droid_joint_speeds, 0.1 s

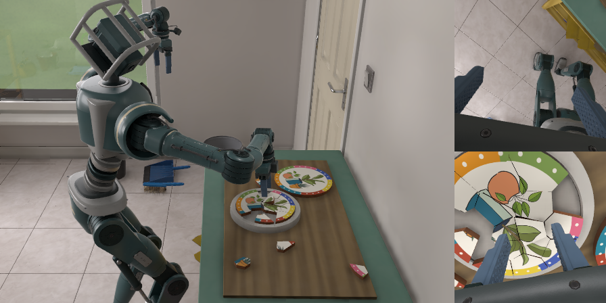R joints 78 58 -88 104 -104 83 -87, 462 -299 91, 7 -7 -99, 73 69 0, 52. L joints 143 66 -106 113 -57 111 -129, 329 301 399, 0 -1 -100, 0 -100 1, 110. Torso joints 382. Base. Camera -418 -1526 1033, 45 77 -47, 87 -50 1

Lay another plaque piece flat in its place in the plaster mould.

[0.00, 0.02, 0.00, 0.00, 0.00, -0.01, -0.02, 0.53, 0.00, 0.00, 0.00, 0.00, 0.00, 0.00, 0.00, 0.00, 0.000, 0.000, 0.000, 0.00]
